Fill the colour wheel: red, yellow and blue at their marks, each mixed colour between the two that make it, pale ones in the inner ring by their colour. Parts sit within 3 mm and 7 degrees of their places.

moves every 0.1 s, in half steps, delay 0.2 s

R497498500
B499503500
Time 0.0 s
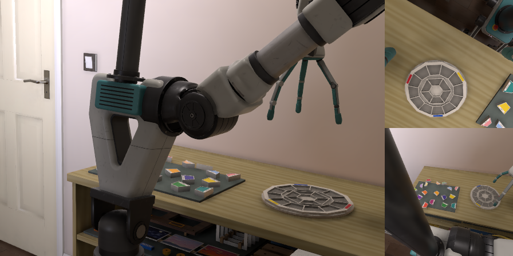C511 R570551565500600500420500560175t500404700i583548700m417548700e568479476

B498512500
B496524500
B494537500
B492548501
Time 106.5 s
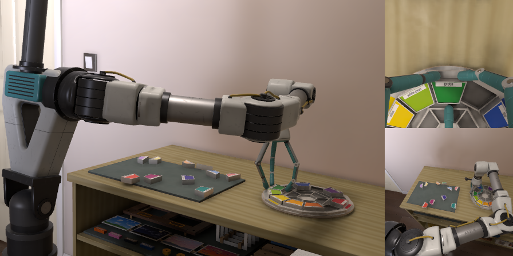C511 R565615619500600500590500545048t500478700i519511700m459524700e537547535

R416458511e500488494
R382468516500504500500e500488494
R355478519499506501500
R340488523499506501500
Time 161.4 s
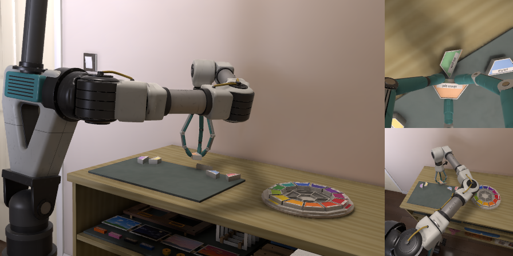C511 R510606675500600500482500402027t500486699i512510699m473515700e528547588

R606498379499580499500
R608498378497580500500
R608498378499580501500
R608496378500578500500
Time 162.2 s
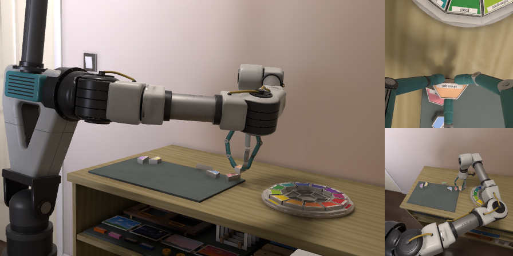C511 R547606635500600500412500452027t500486699i512510699m473515700e537547547

R608496378499580499500
R608498378499578499500
R605502381499576499500
R599506386499574499500
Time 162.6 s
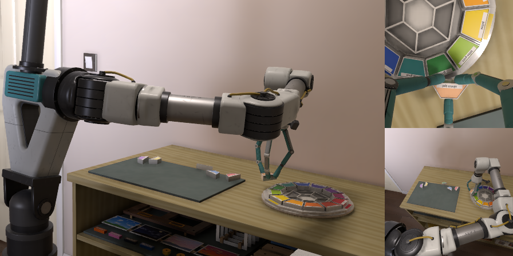C511 R565606615500600500400500497027t500486699i512510699m473515700e536546531

R584508403500562500500
R565510424501550499500
R541510450500532497500
R519508474
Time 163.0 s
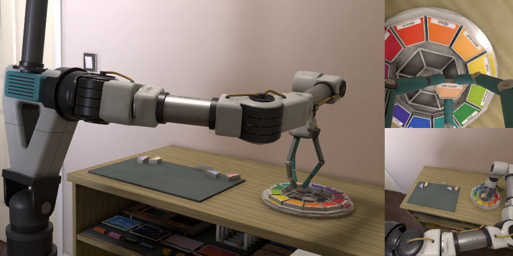C511 R582607596500600500408500538027t500486699i512510699m473515700e534545522

R506502489499506499500
hold
hold
hold
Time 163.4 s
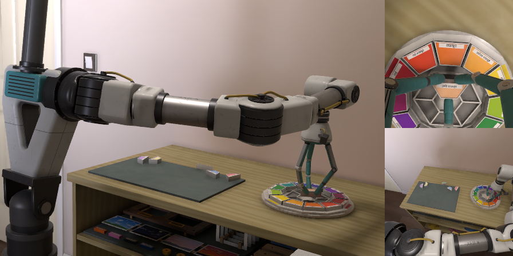C511 R588609590500600500414500551027t500486699i512510699m473515700e533546519

hold
hold
R496496501
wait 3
R497504500
R497512500500502500500
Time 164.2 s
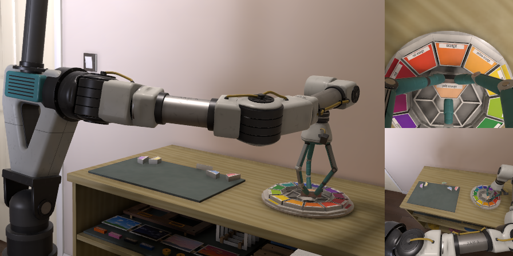C511 R588609590500600499414500551027t500486699i512510699m473515700e533546519

R497522500
R497526500
R497526500e499502499
R497520500
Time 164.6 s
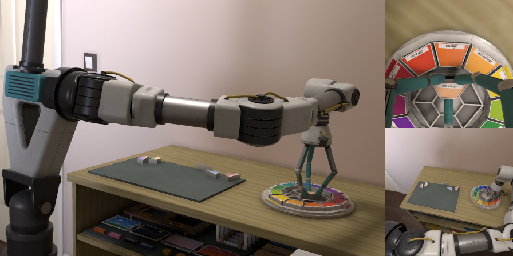C511 R588612590500600499414500552027t500486699i512510699m473515700e533546519

R497510500
R496502501503500500500
hold
hold
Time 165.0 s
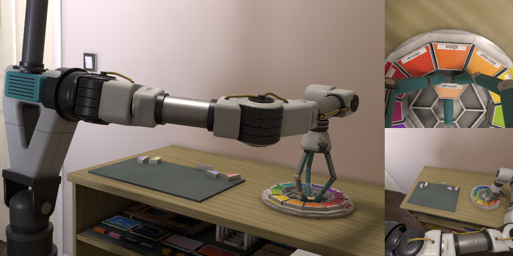C511 R588616590500600499414500552027t500486699i512510699m473515700e533546519

hold
Rt500496499i505503500m495503500
Rt500497498i504502499m493504500
Rt500497498m493504500
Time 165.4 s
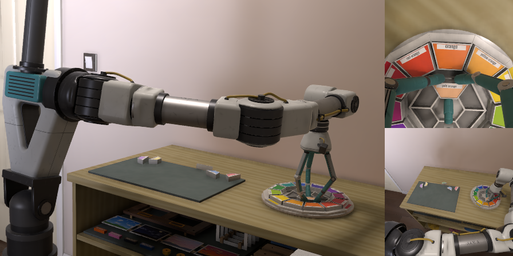C511 R588616590500600500414500552027t500486699i512510699m473515700e533546518

Rt500493501i504502500m497502500
Rt500494502i504501501m501500500
Ri503500501
Ri501499501
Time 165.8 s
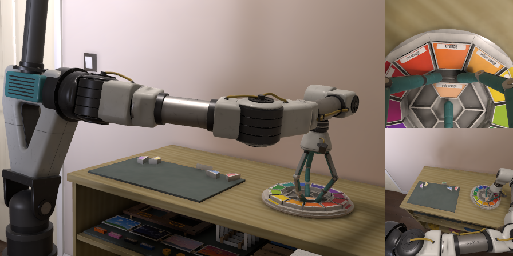C511 R588616590500600500414500552041t500479699i517513699m466519700e533546518

hold
Rt500501500i500499500
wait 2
R497490500
R497480500
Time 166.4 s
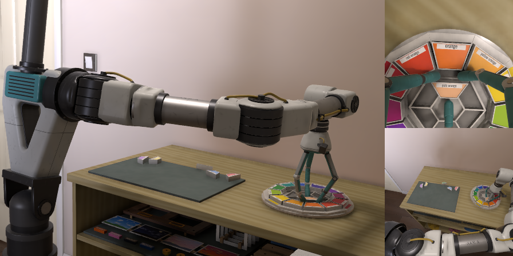C511 R588616590500600500414500552041t500478699i519511699m467519700e533546518

R493468504499498499500
R484458515499494499500
R464456537500486500500
R443458562500476500500
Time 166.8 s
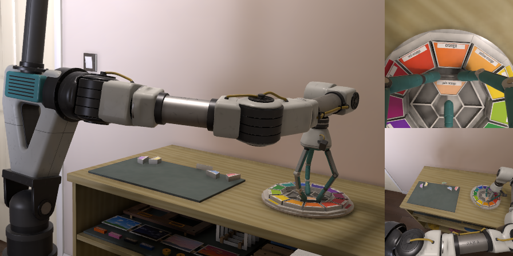C511 R587612591500600500414500551041t500478699i519511699m467519700e533545519

R417468590500466500500
R400478609500460500500
R388488623500454500500
R384494627500452500500
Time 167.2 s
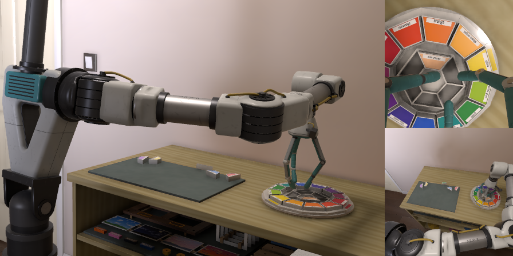C511 R578607601500600500408500539041t500478699i519511699m467519700e534545522

R382498629500452500500e513504592
R382500629500452500500
R385504626500454500500
R390510619501454501500
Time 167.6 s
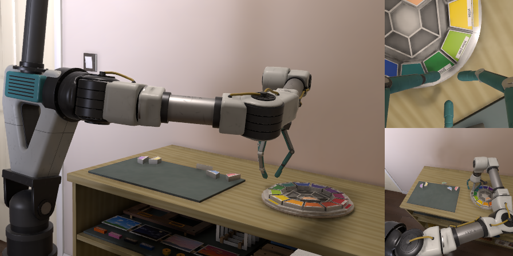C511 R560606622501600500401501512041t500478699i519511699m467519700e537546535

R406518601501462501500
R425520580501470501500
R451518550500480500500
R473514526
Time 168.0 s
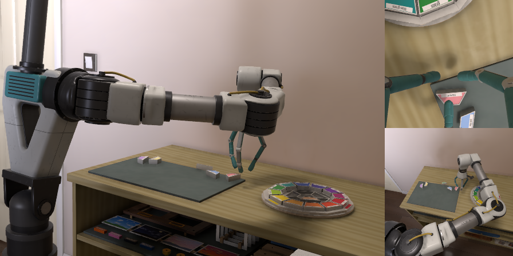C511 R543609642500600500401500488041t500478699i519511699m467519700e537547552

hold
hold
R497498500
hold
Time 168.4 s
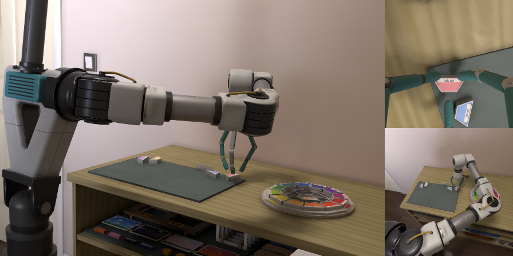C511 R538611647500600500402500481041t500478699i519511699m467519700e537549558

hold
R497508500
R496520498
R496526498500498500500
R497524500
R499516499
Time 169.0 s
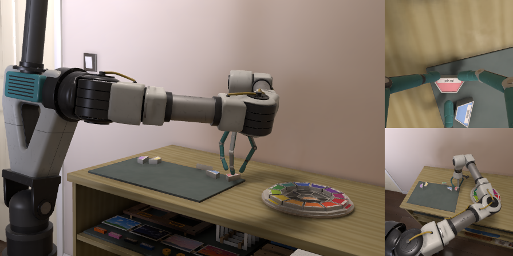C511 R538613647500600500402500481041t500478699i519511699m467519700e537550558

hold
hold
hold
hold
